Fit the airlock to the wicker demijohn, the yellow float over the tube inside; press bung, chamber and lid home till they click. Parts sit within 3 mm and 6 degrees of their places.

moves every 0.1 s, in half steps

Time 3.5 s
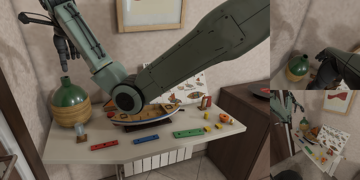C527 R429548409491599505478493597115t519487648i527625649m505626650r484626645e497559355

hold
Rm500498500
Ri497500500m500477498r500488501
Ri495500500m501448482r500451492
Ri494500499m502437455r502431465
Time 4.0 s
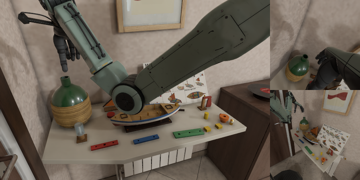C527 R429548409491599505478493597104t519487648i524625649m505596645r484604646e497559355

Ri495500499m502457451r503444438
Rm502483467r504476447
hold
Rm500498492r500499493
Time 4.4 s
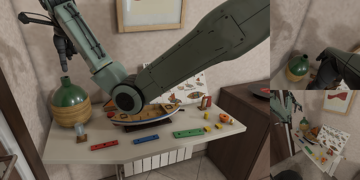C527 R429548409491599505478493597080t520487647i520620650m508553595r487549582e497559355

Ri500501500m500499494r500500498
R513504504499502502500t500503501i499500500m500500496
R537512510501504503500t500505501i500499500
R564522517501506504500t500504501
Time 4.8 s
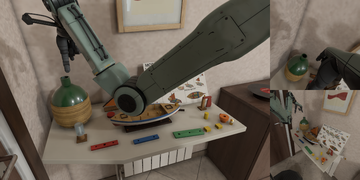C527 R432550410490599506479492598077t520490648i519619650m508552589r487549580e499561356

R585530522499510508500t500503501
R599534526499512508500t500511502i500491502m500500499r500500499
R603536527501512509500t500502500i500499500m500500501r500499500
R601536527501512509500t500501500i500501500m500500501
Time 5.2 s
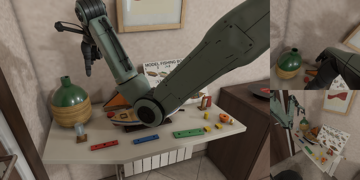C527 R453557416484598507488491599066t520498650i519614651m508552589r487548579e515572356

R601536527500512506500t500508501i501491501m500500498r500500499
R601536527500512506500t500499499i500500499m500500499r500501500
R601536527500512506500t500498499i500502499m500500501
R601536527502512507500t500507500i500494500m500500499r500500499
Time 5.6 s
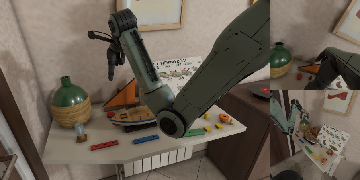C527 R475565422478597509497490599067t520498649i520614650m508552589r487549579e532581354

R601536527501512509500t500499499i500500499m500500501r500500501
R601536525499512508500t500500499i500500499r500500501
R602536523500512506500t500506500i500495500m500500499r500500499
R602538523502512507500t500501500i500499500m500501500r500499500
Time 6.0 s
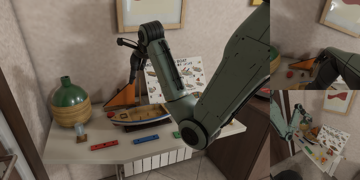C527 R497573428473596511507490599061t520502649i520610650m508552589r487549579e549587347

R601538519501512509500m500500501
R603536515501512509500t500498499i500502499m500500501r500500501
R604536511502514507500t500499500i500501500
R602536508502514507500i500499500
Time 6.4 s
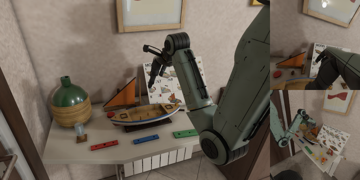C527 R520581432467593515516490598061t520502649i520610650m508553590r487548580e561590335

R603538507502512507500t500501500
R602538502502512507500t500501500
R600536497502514507500t500512501i500488501m500500498r500500498
R599536495502514507500t500502500i500497500m500499500r499500500
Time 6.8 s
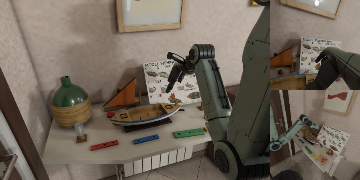C527 R542589433462591519526491596055t520505649i520606650m508553589r487548579e565591322

R595536491502512507500t500501500i500499500m500500501
R594534491500512506500t500508500i500492500m500500498r500500498
R594534489500512506500t500500499i500501500m500501500r501500500
R595534487500510506500i500502499m500500501
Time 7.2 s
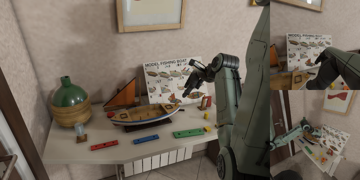C527 R563596431458588522534492594046t520511649i520599651m508553588r487548578e562590315

R593534486500510506500t500498499
R593534486500512506500t500502500i500500499
R597534486500512506500i500499500
R601536487500512506500t500503500i500498500
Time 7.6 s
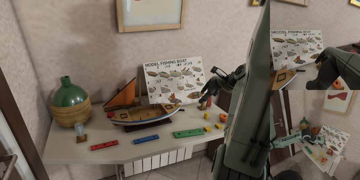C527 R585604428455585526542494591049t519510648i520603649m508552590r487548579e559590316

R603538488500512506500
R604536486500512506500i500498500
R602536483499512508500t500503500i500496500m500500499
R599538486499512508500t500502500i500498500m500500499
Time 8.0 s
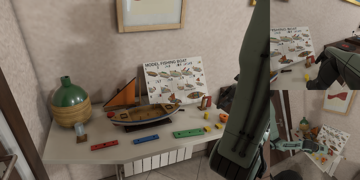C527 R607612425451582531550497586045t520512648i520600650m508552590r487548579e562591323

R584552494500512506500i500499500m500500501
R563566500498512506500m500500501
R528562505499510504500
R499546510
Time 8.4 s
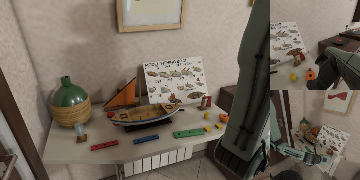C527 R621624425449578535557500582044t520513648i520599650m508552590r487548579e567591327

R489528507
R495510503498502499500
hold
R499498502
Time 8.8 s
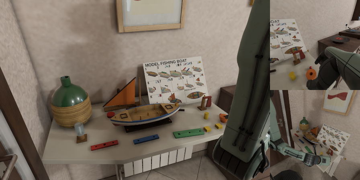C527 R620628426450579535558501581044t520513648i520599650m508552590r487548579e566591327

R497500501
R494516504
R491534508t500502500i500498500
R486538510m500500499
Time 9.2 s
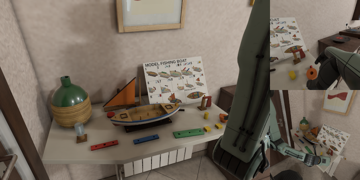C527 R619631427450579535558501582043t520513648i520599650m508552590r487548579e566591327

R486532510t500507500i500493500m500500498r500500499
R492518506t500502500i500498500m500500499r499500500
R496506501t500506500i500495500
Rt500499500i500502500m500500501r500500501
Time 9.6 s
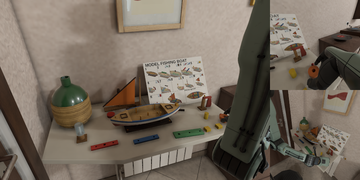C527 R617636428450579535558501581036t520518648i520594650m508552589r486548579e565591326

R500500500t500500501i500500501
Rt500502500i500497500
Rt500507500i500492500
Rt500510500i500490500
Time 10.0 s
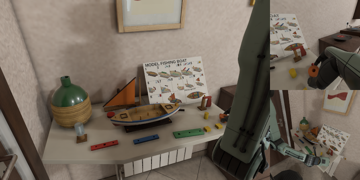C527 R617636428450579535558501581029t520523649i520589650m508552589r487548580e565591326

Rt500501500i500499500
Rt500505499i500494499m500500498r500500498
Rt500511498i501489498m500500496r500500496
Rt501516497i502485497
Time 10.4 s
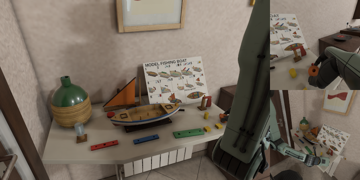C527 R617636428450579535558501581024t519526648i520585650m508553586r487548577e565591326

Rm500500496r500500496
Rt502515497i502485497m500500496r500500497
Rm500500496r500500497
Rm500500496r500501497
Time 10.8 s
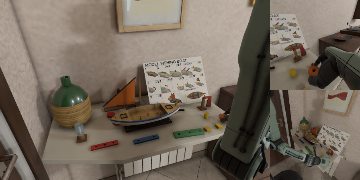C527 R617636428450579535558501581023t520527648i520585650m508553581r487548573e565591326

Rt501515497m500500496r500501497
R500496500
R498478499m500501497r500501497
R496456501
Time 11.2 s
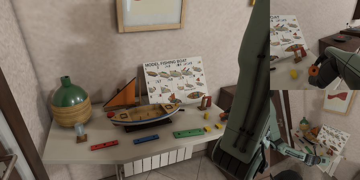C527 R617634428450579535558501581023t519527648i520585650m508553578r487550570e565591326

R479432501500498500500
R457420503500494500500m500501499r500502499
R431426505500492500500
R413436507500490500500
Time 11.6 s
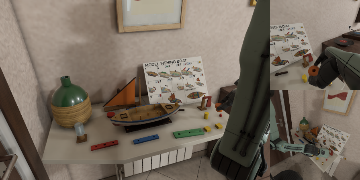C527 R605616429449579533555500584024t519527648i520585650m508554576r487552568e562591323

R405446509502490501500
R405450509501490503500
R403454506501488503500
R403456508501488503500
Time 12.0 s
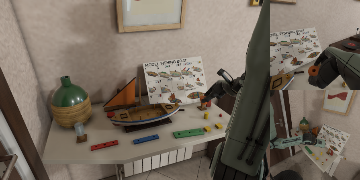C527 R584606430447579530548500588024t519527648i520585650m508555576r487552568e559590317

R400458509499490502500
R398460509499490502500
R398462509501490503500
R398466509501488503500
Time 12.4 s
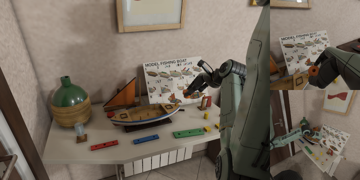C527 R561597431445579525542500591024t519527648i520585650m508555576r487552568e561590313

R396468508502488501500
R396470508502490501500
R396472508499490502500
R394474509499490502500
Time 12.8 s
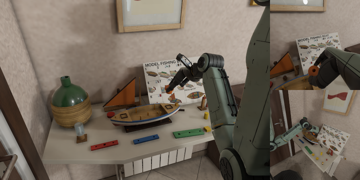C527 R538591433443579521535500594024t519527648i520585650m508555576r487552568e565590315

R394474509501490503500
R396474510501488503500
R396472510499488502500
R394472509499490502500
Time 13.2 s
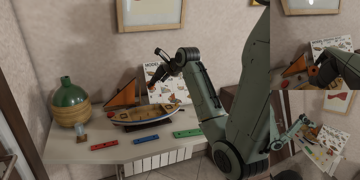C527 R514584434441579517528500596024t519527648i520585650m508555576r487552568e565591325

R394472509500490500500
R396472508500488500500
R396472508499488502500
R396474508499490502500
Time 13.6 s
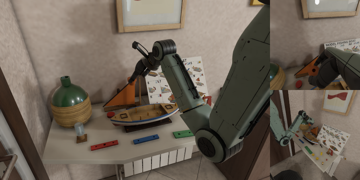C527 R491579436440579512521500598024t519527648i520585650m508555576r487552568e558590339

R396474508500490500500
R396472510500490500500
R394472507499490502500
R396472508501490503500
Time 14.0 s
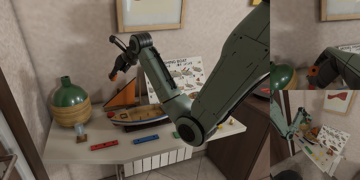C527 R467573437439579508513501599024t519527648i520585650m508555576r487552568e545586350

R396472508502490501500
R396472508500490500500
R396472508499490502500
R396474508501490503500
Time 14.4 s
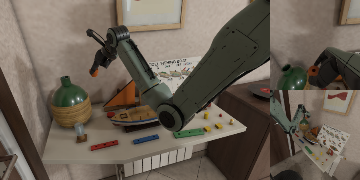C527 R444567438439579503506501600024t519527648i520585650m508555576r487552568e531579359

R399482507502492501500
R403488506500494500500
R421494503499496502500
R446498503501498503500
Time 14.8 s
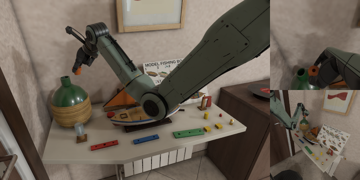C527 R424565439439579500501501600024t519527648i520585650m508555576r487552568e518571364

R474500502
hold
hold
hold
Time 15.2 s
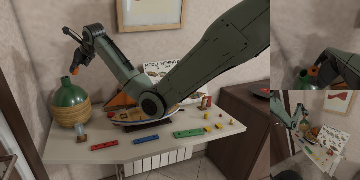C527 R422565439438579501501500600024t519527648i520585650m508555576r487552568e517570364

hold
hold
R484500503
R467500504
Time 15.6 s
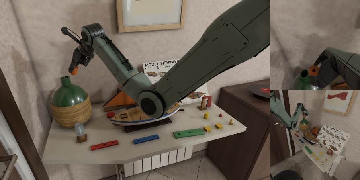C527 R420565440438579501501500600024t519527648i520585650m508555576r487552568e516570364

R454502504
R448504506
R452506505
R463508503
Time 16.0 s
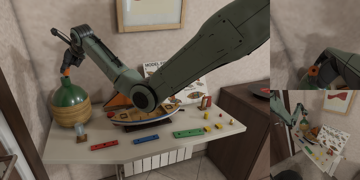C527 R409566441439579500501500600024t519527648i520585650m508555576r487552568e510565366

R479512501500500500500
R489512501
R497516501
R500518500
